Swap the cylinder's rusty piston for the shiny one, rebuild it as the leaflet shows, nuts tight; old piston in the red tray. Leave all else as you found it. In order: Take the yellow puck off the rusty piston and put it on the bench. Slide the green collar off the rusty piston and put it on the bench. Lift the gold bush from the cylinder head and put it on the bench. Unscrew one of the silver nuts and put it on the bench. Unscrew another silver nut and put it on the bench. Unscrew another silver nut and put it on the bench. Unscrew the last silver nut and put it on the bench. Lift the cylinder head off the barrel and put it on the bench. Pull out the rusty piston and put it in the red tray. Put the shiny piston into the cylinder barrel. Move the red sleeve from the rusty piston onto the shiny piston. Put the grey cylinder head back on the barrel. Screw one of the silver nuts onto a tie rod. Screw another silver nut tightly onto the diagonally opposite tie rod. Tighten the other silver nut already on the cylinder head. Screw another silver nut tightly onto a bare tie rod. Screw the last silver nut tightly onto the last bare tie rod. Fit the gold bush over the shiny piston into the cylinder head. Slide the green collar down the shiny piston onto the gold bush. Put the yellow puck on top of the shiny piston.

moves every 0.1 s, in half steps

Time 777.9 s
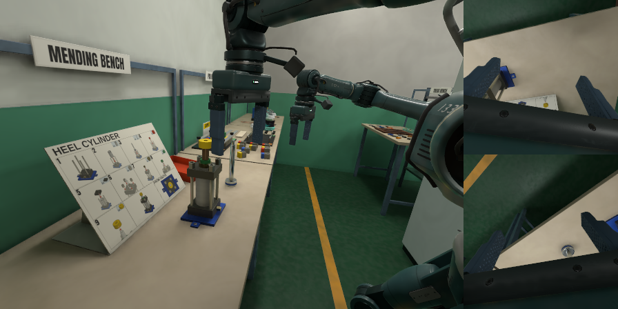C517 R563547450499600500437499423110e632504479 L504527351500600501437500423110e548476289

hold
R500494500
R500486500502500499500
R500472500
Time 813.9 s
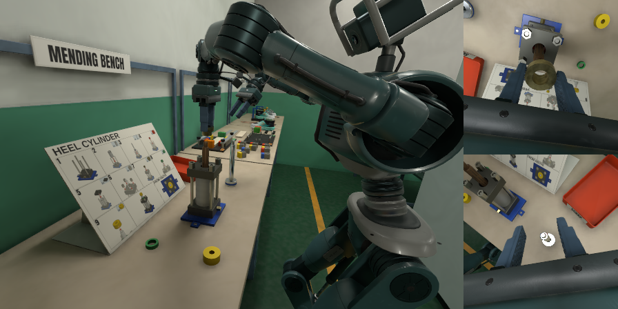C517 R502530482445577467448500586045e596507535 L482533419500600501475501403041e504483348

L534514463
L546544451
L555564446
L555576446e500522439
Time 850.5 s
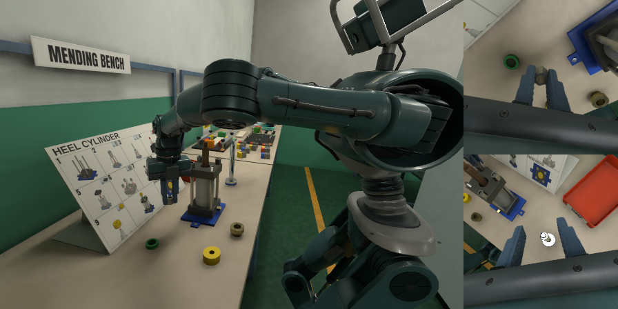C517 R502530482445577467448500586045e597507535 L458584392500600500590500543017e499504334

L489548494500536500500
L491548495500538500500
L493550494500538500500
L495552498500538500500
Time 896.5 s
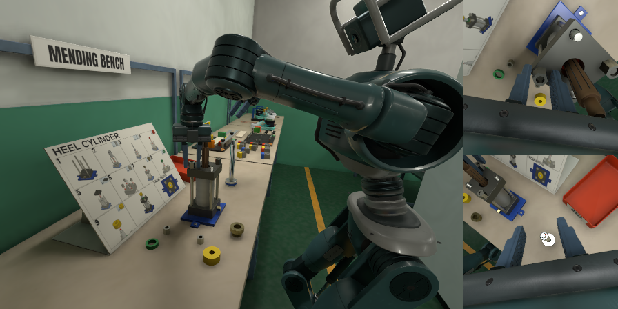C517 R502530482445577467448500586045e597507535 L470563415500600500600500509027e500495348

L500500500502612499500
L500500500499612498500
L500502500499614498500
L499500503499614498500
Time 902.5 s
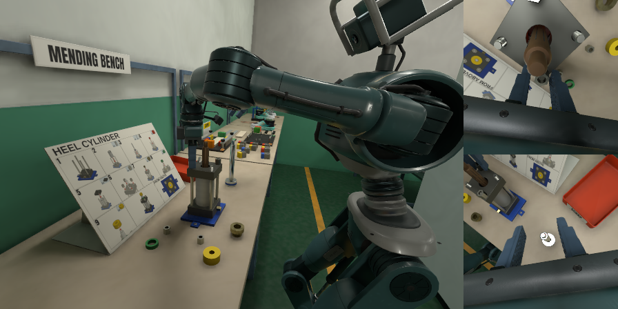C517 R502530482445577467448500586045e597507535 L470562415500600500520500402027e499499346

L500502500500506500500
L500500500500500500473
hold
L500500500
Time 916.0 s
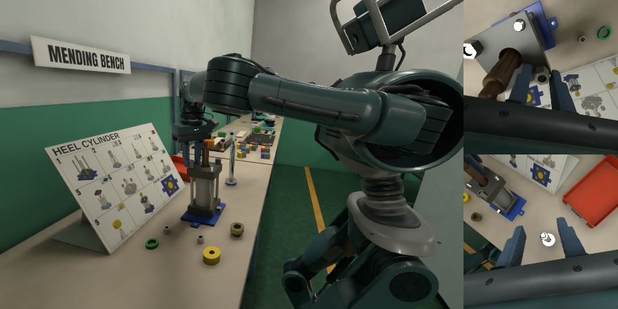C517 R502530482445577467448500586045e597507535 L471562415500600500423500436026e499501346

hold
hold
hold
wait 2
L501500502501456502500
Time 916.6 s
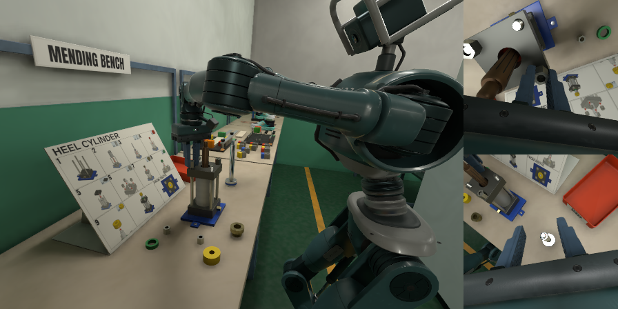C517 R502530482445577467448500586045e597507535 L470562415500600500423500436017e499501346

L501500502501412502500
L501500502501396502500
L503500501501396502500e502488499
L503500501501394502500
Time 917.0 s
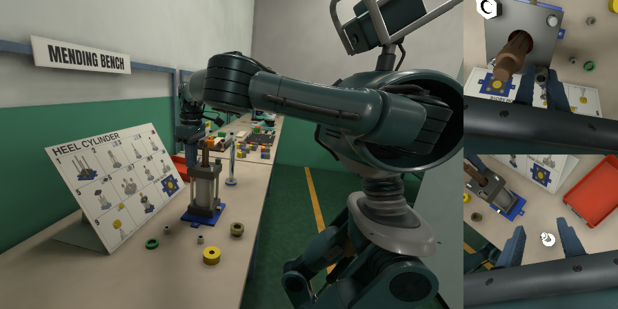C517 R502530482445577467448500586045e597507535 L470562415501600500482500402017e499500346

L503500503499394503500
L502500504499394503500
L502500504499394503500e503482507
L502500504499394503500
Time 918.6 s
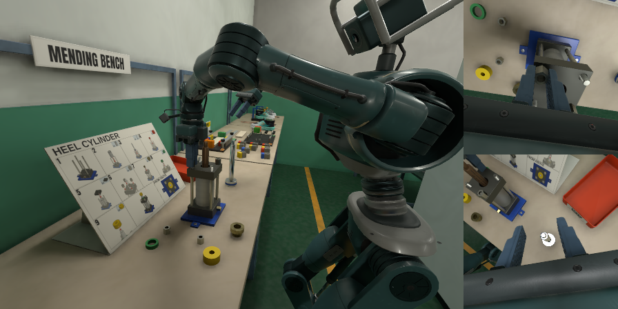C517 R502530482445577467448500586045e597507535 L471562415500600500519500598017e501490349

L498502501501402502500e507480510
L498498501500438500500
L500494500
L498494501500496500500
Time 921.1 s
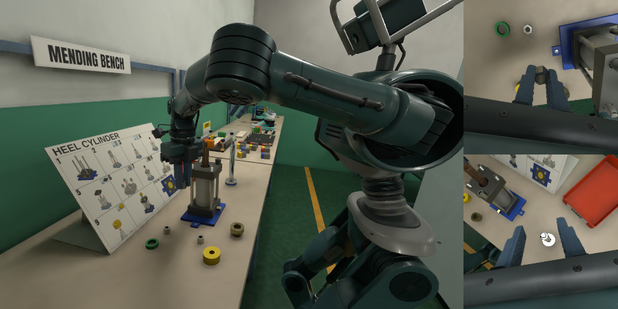C517 R502530482445577467448500586045e597507535 L468571393500600500565500576017e502495331

L497538473500536500500
L498540475500538500500
L498542475500538500500e502514484
L497542479500538500500
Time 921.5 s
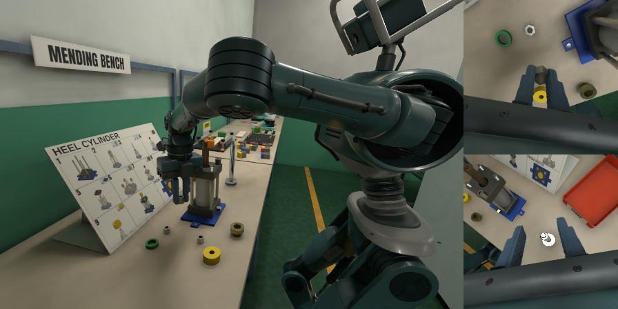C517 R502530482445577467448500586045e597507535 L467580388500600500583500555017e502499327

L498542481500538500500
L497544484500536500500
L498546486502536499500
L500546489502538499500
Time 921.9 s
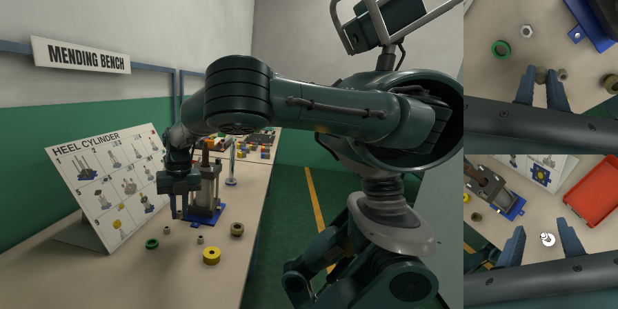C517 R502530482445577467448500586045e597507535 L467590384500600500595500530017e501504325

L499546492500538500500
L498548495500538500500
L500550496500536500500
L501548497500526500500
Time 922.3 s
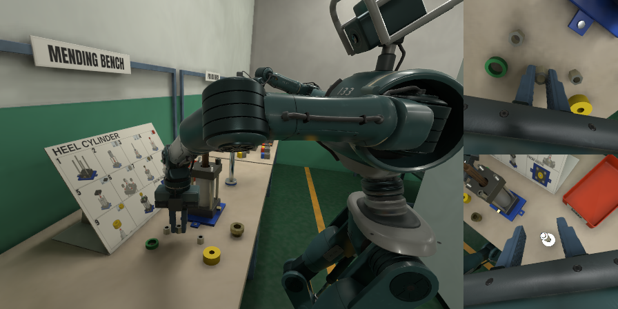C517 R502530482445577467448500586045e597507535 L467600383500600500600500503017e501510326

L502544499500516500500
L500532500
L500522500500502500500
hold
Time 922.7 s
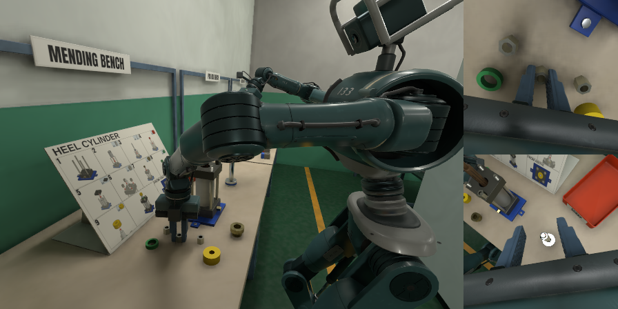C517 R502530482445577467448500586045e597507535 L466606383500600500600500498017e500515327

L500504500
hold
hold
L500500500
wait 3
L500500500500500500510
hold
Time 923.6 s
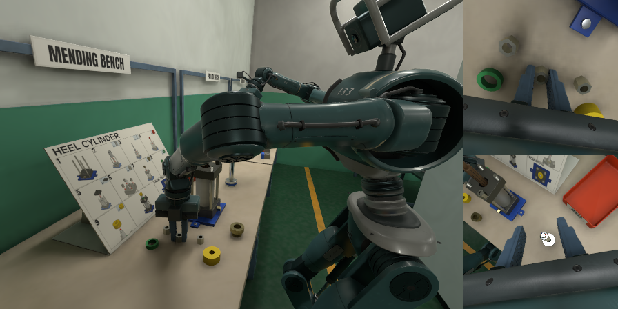C517 R502530482445577467448500586045e597507535 L467606383500600500600500498023e500515327

hold
hold
L500496500
L500486500
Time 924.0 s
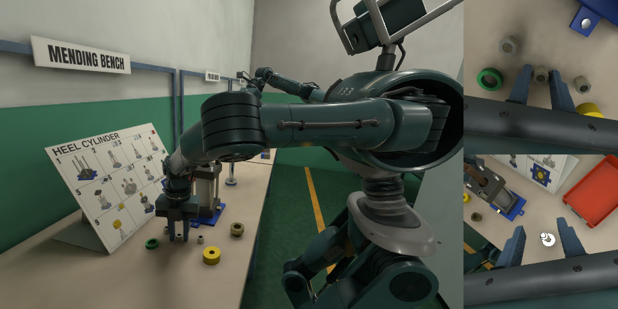C517 R502530482445577467448500586045e597507535 L467606383500600500600500498027e500515327

L500468500500504500500
L500440500500514500500
L501418502500524500500
L503410507500530500500
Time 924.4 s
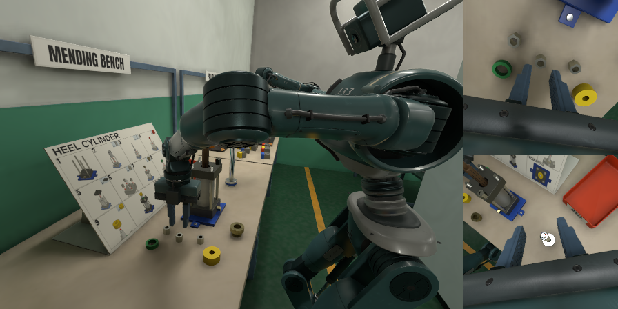C517 R502530482445577467448500586045e597507535 L467592383500600500599500485027e501509324

L505410511500536500500
L508412514499538498500
L510416518499536498500
L512420523500536500500e505460507
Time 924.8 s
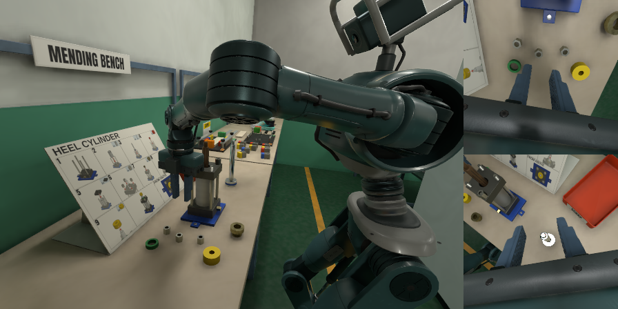C517 R502530482445577467448500586045e597507535 L469573387500600500591500459027e503500323

L515424529500538500500e504460514
L517426534500538500500
L519428538500536500500
L522434541499536498500
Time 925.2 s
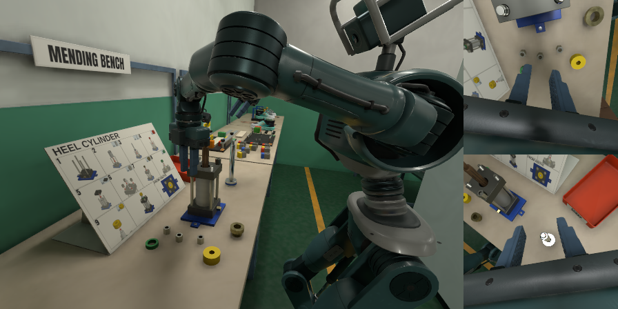C517 R502530482445577467448500586045e597507535 L473557394500600500576501435027e503493326

L524438544499536498500
L525440548500536500500
L528442553500536500500
L532448558500538500500
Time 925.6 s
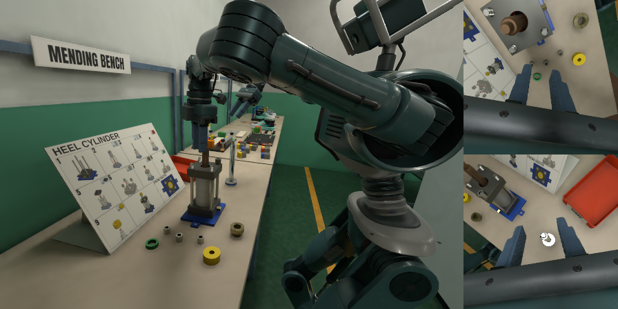C517 R502530482445577467448500586045e597507535 L479544405500600500555500417027e503487333

L532454558500538500500
L531464556500536500500
L528476553500536500500e503484547
L525488548500536500500
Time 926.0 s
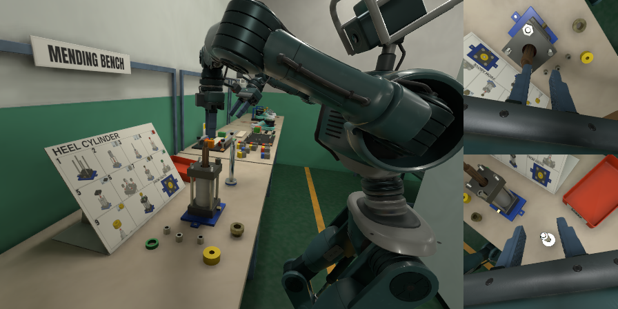C517 R502530482445577467448500586045e597507535 L485537417500600500530500405027e504484343

L523502542500536500500
L520516535499538498500
L515528530499538498500
L512542523502536499500
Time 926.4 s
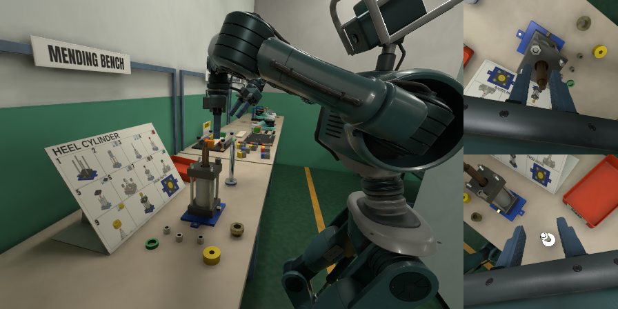C517 R502530482445577467448500586045e597507535 L489541425500600500502500400027e503486351

L510556518502536499500
L507568512500536500500
L506570508500532500500
L502562504500520500500
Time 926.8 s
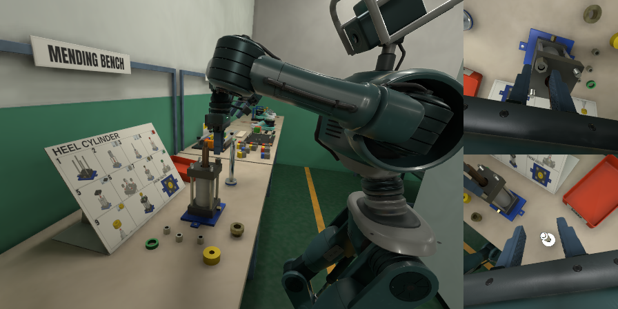C517 R502530482445577467448500586045e597507535 L490556427500600500478500403027e501493353

L500548500500510500500
L500538500
L500526500
L500512500
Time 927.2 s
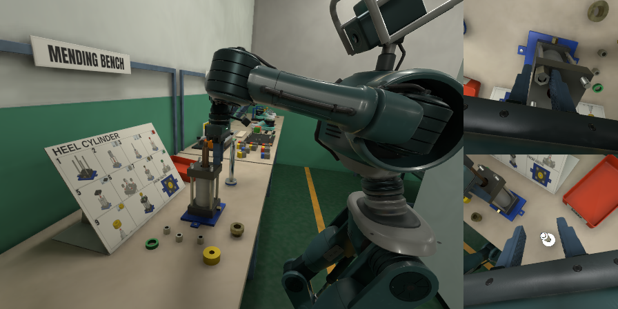C517 R502530482445577467448500586045e597507535 L490563427500600500475500403027e500498354

hold
hold
L500500500500500500473
hold
hold
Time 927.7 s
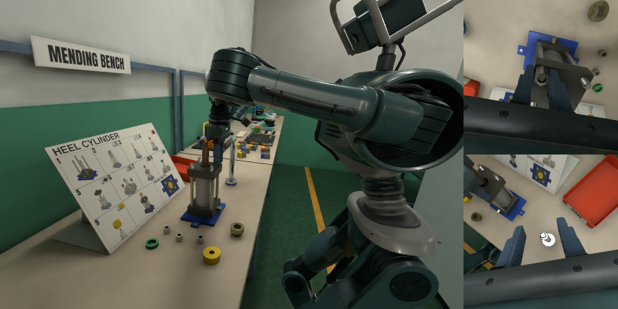C517 R502530482445577467448500586045e597507535 L490563427500600499475499403018e500498354

hold
L501500502
hold
L501500502501484502500e502492499
L501500502501442502500
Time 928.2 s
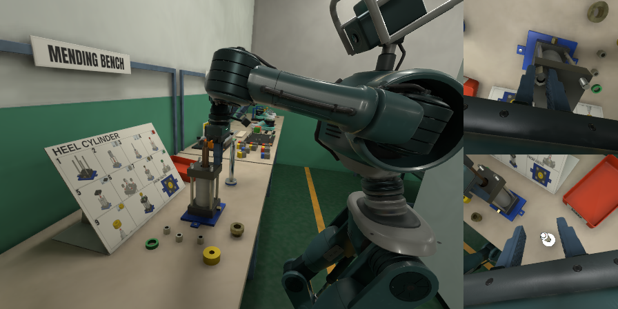C517 R502530482445577467448500586045e597507535 L490563427500600500480500402017e500497354

L501500502501406502500
L501500502501392502500e504482505
L501500502501390502500
L501500502501390502500
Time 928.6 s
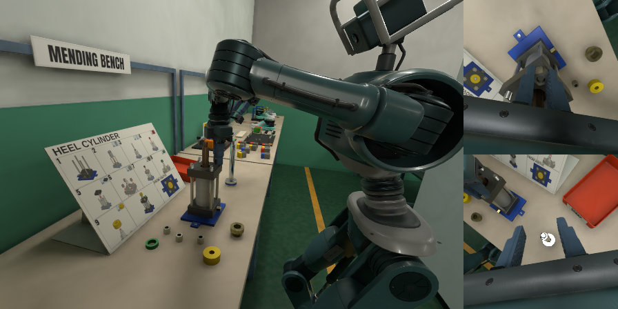C517 R502530482445577467448500586045e597507535 L490563427501600500552499415017e501494354

L501500502499390503500
L501500502499390503500
L501500502499390503500e508478508
L501500502499390503500
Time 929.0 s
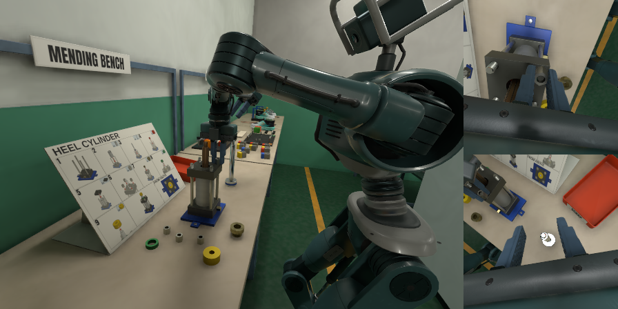C517 R502530482445577467448500586045e597507535 L490563427501600501598499480017e501491355

L501502502497390503500
L500502500497390503500
L500502500499390503500
L500502500499390503500e510474513
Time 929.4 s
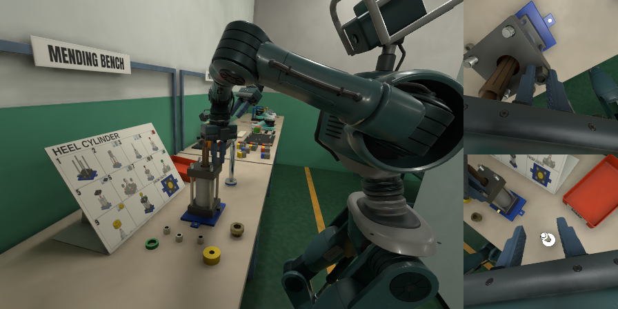C517 R502530482445577467448500586045e597507535 L490563427501600501582499558017e503488356

L500502500499390503500
L500502500498390501500
L500502500498390501500
L500502500496390502500
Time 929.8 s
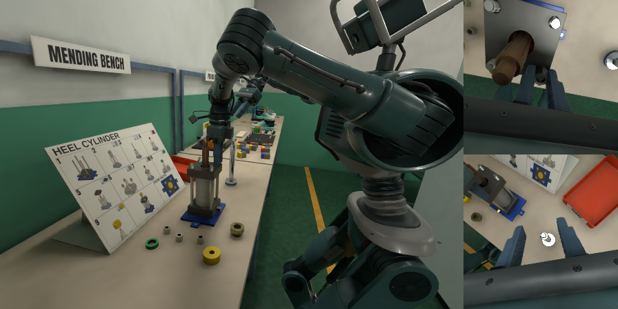C517 R502530482445577467448500586045e597507535 L490563427501600501514499599017e505483358

L500502500496390502500e517472519
L500502500498390501500
L500502500498390501500
L500502500496390502500
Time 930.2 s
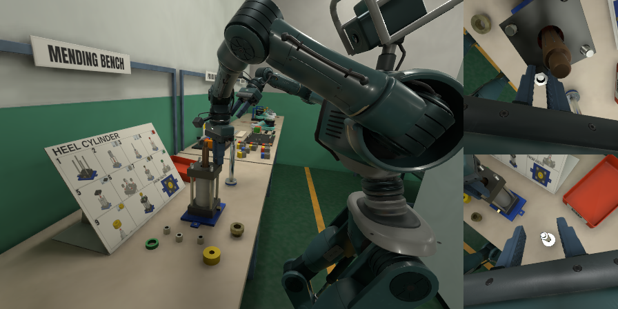C517 R502530482445577467448500586045e597507535 L490563427500600501437499578017e508477361

L499502498496406502500
L499502498498448501500
L499502498498484501510
hold
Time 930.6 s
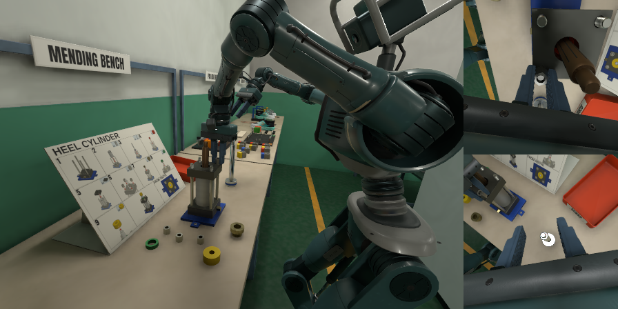C517 R502530482445577467448500586045e597507535 L490563427500600501410500544017e510474363

L500500500498518501500
L500498500498562501500
L500498500500598500500
L498500501499612498500
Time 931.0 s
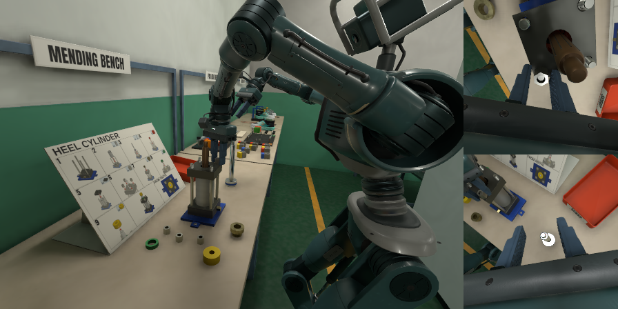C517 R502530482445577467448500586045e597507535 L490563427500600500435500576027e508477361

L498500501499612498500
L500500500500612500500e489520490
L500500500500612500500
L500500500500612500500
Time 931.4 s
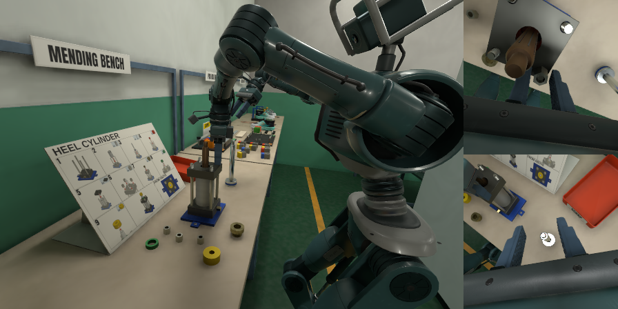C517 R502530482445577467448500586045e597507535 L490563427500600500512500599027e505482358

L500502500499612498500
L501500502499612498500
L500500500500612500500
L500500500502614499500e492516492
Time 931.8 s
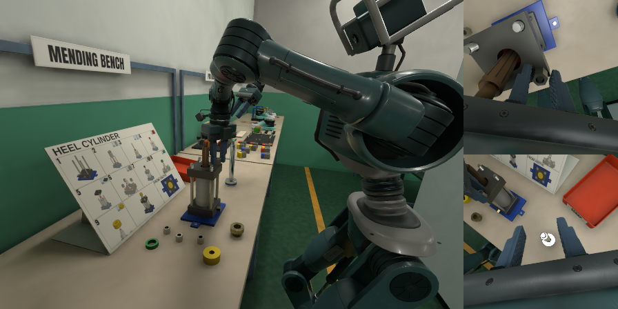C517 R502530482445577467448500586045e597507535 L490563427500600500582500558027e503487356

L500500500499614498500
L500500500499612498500
L500500500500612500500
L500500500500612500500
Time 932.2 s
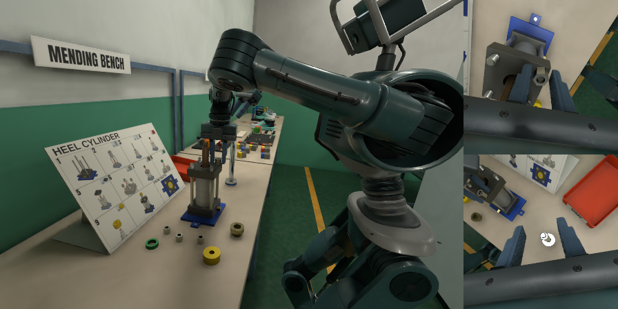C517 R502530482445577467448500586045e597507535 L490563427500600500597500477027e501491355

L500500500499612498500
L500502500499612498500e497514497
L501500502499612498500
L501500502500612500500
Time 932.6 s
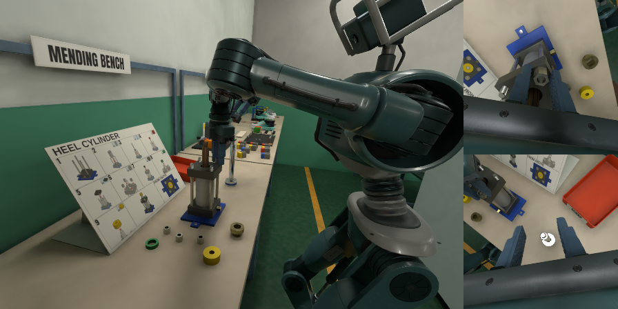C517 R502530482445577467448500586045e597507535 L490563427500600500549500413027e501495354

L500500500500596500500
L500500500499554498500
L500500500
hold
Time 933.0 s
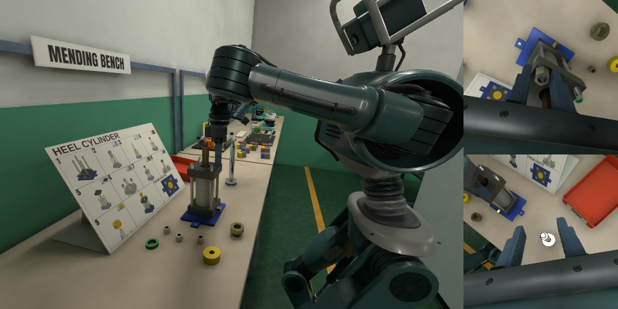C517 R502530482445577467448500586045e597507535 L490563427500600500506500400027e500497354

hold
L500500500500500500473
L500500500
hold
hold
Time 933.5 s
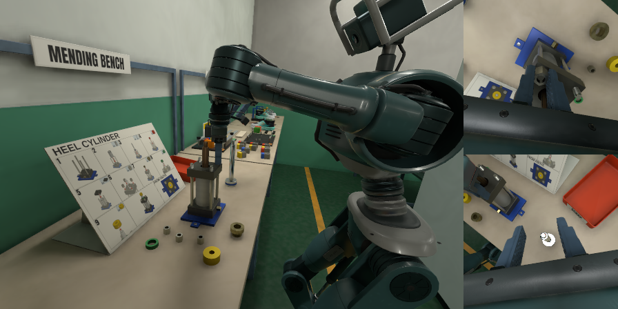C517 R502530482445577467448500586045e597507535 L490563427500600500506500400017e500497354

hold
hold
L501500502501482502500
L501500502501438502500e503488501
L501500502501402502500
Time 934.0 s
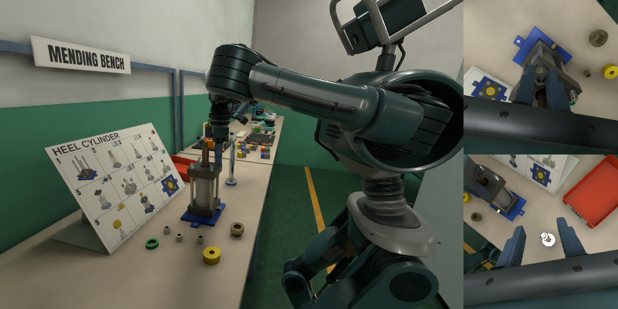C517 R502530482445577467448500586045e597507535 L490563427500600500517500401017e500496354

L501500502501390502500
L501500502501390502500e506478504
L501500502501388502500
L501500502499388503500
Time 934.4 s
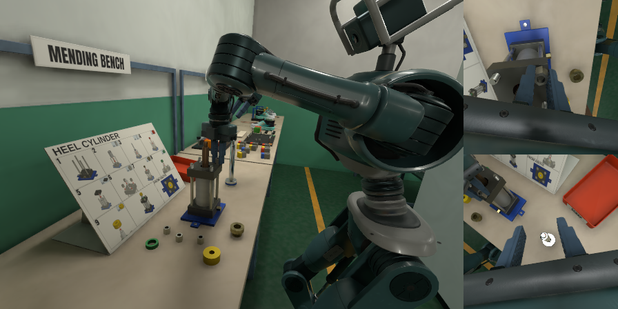C517 R502530482445577467448500586045e597507535 L490563427501600500589499454017e501492354

L501500502499388503500
L501500502499388503500
L500502500499388503500
L500502500499388503500e509476511
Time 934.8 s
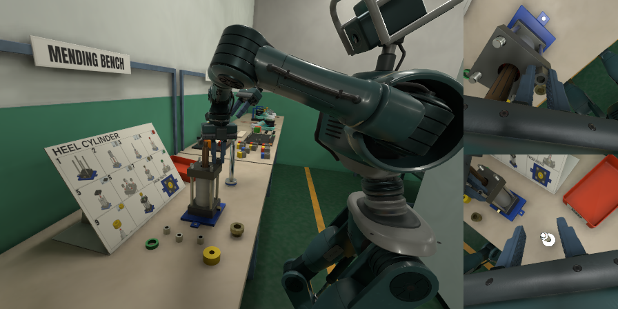C517 R502530482445577467448500586045e597507535 L490562427501600501594499535017e502489355

L500502500499388503500
L500502500497388503500
L500502500497388503500
L500502500498386501500
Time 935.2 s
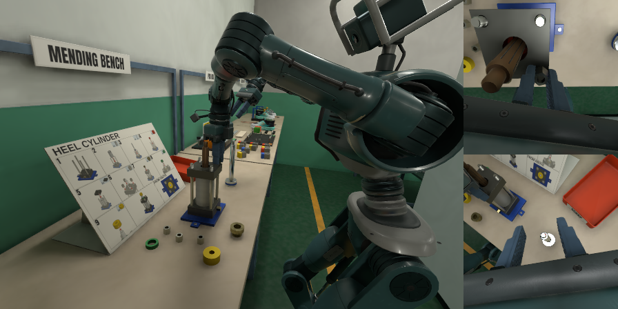C517 R502530482445577467448500586045e597507535 L490562427500600501537499593017e504484357

L500502500498388501500e514474516
L500502500498388501500
L500502500498386501500
L500502500496386502500
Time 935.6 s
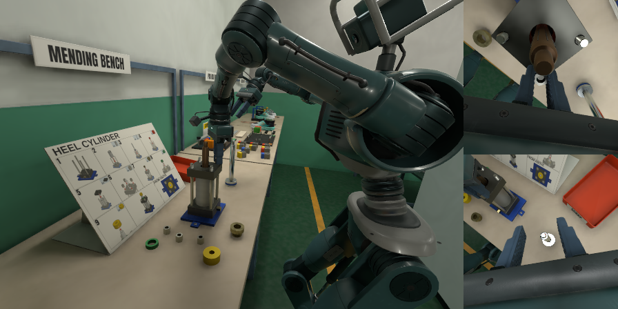C517 R502530482445577467448500586045e597507535 L490562427501600501465499594017e507479359

L500502500496388502500
L500502500498406501500
L500502500498446501500
L500502500498484501510
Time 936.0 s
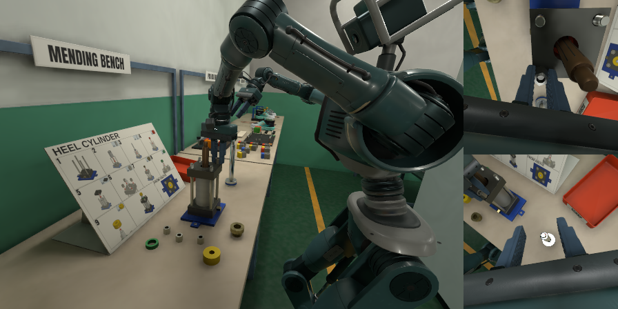C517 R502530482445577467448500586045e597507535 L490562427500600501411500545017e510475362

hold
L500500500498518501500
L499498498498560501500
L499498498499598498500
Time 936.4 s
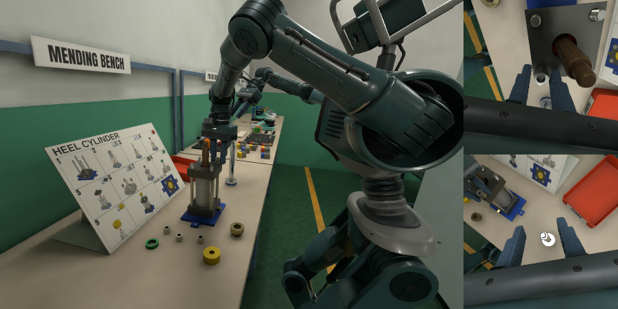C517 R502530482445577467448500586045e597507535 L490562427500600500420500560027e509476362

L500500500499612498500
L499500503500612500500
L501500502500612500500e489520490
L500500500499612498500
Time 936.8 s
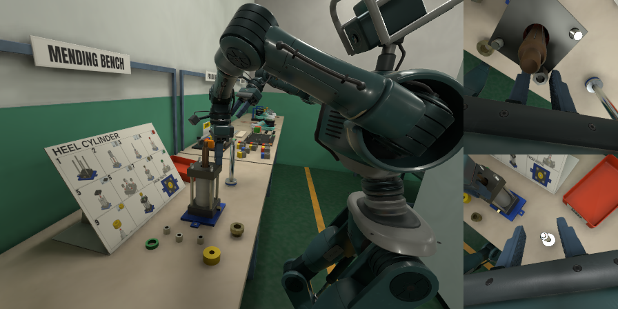C517 R502530482445577467448500586045e597507535 L490562427500600500491500600027e506481359

L500500500499612498500
L498500501502612499500
L500500500502614499500
L500500500499612498500e493516494
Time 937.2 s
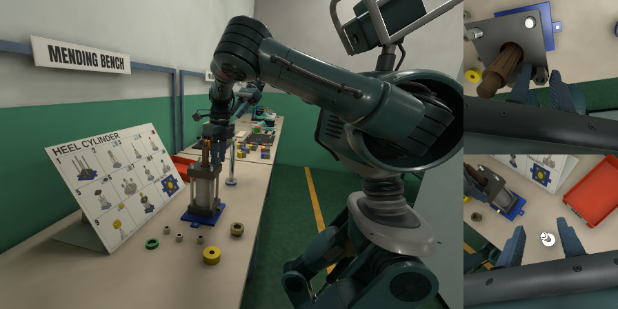C517 R502530482445577467448500586045e597507535 L490562427500600500560500580027e503487356

L500500500499612498500
L501500502500614500500
L500502500500614500500
L500500500499612498500
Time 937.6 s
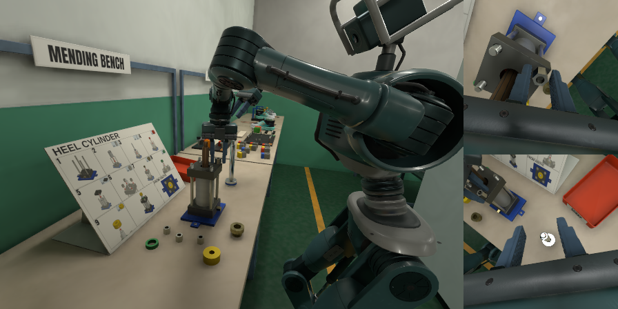C517 R502530482445577467448500586045e597507535 L490562427500600500600500508027e502491355

L500500500499612498500
L500500500500612500500e496514495
L500500500500612500500
L501500502499614498500
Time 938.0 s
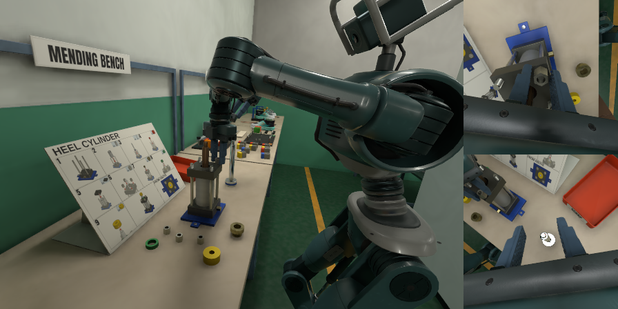C517 R502530482445577467448500586045e597507535 L490562427499600500566500425027e501494354

L500500500499614498500
L500500500499594498500e498506496
L500500500500552500500
L500500500500516500500
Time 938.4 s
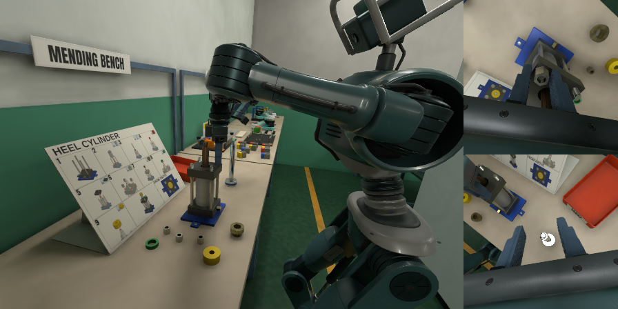C517 R502530482445577467448500586045e597506535 L490562427500600500507500400027e500496354

hold
L500500500500500500473
hold
hold
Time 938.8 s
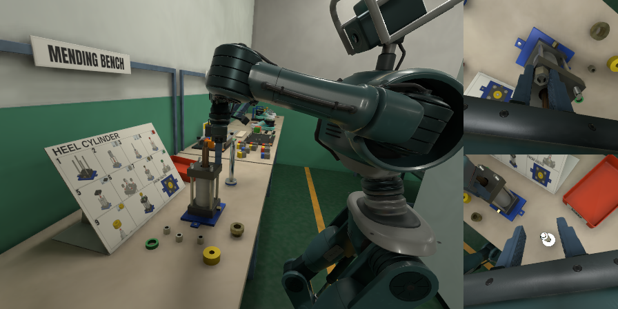C517 R502530482445577467448500586045e597507535 L490562427500600500506500400018e500496354

hold
hold
hold
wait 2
L501500502502452499500
